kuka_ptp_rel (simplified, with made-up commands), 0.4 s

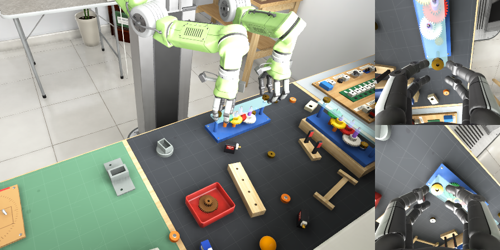R joints -23 -26 71 57 43 -123 -65, 436 -41 102, 4 3 -100, -65 76 0, 32, tips 18 -24 147, 18 24 147, -18 23 147, -18 -24 147. L joints -6 -30 64 73 47 -134 46, 424 174 103, 1 5 -100, -99 14 0, 32, tips 18 24 147, 18 -24 147, -18 -23 146, -18 24 146. Torso joints 735. Base. Camera 953 -506 688, -61 39 -69, 49 87 6

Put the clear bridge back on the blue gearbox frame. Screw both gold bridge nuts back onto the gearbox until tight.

R: PTP_REL {A1 -0.55, A2 1.68, A3 -4.92, A4 4.88, A5 5.22, A6 -5.79, A7 -45.47}
R: GRIP(32.0)
L: PTP_REL {A1 -0.34, A2 -6.31, A3 11.08, A4 -8.89, A5 -1.03, A6 3.26, A7 49.04}
